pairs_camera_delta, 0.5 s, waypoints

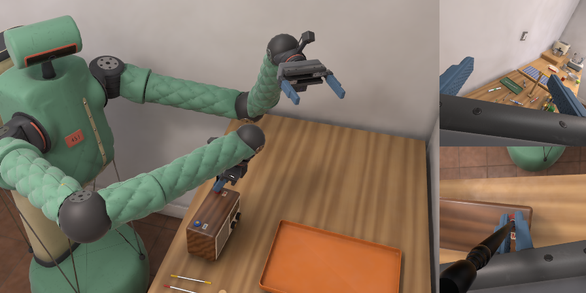R -7 120 1477, -43 67 60, 10 -63 77, 9. L 235 -121 1150, 31 65 -69, -95 15 -29, 110. Base. Camera 1171, 0 -77 -63

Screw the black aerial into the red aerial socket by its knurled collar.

R: position x=-1 y=+1 z=-1 rotation rx=+0.3 ry=+32.6 rz=+26.7 grip=-9 | L: position x=-1 y=+0 z=-1 rotation rx=+0.0 ry=+0.0 rz=-0.1 | base forward=+0 left=+0 turn_left=+0.0
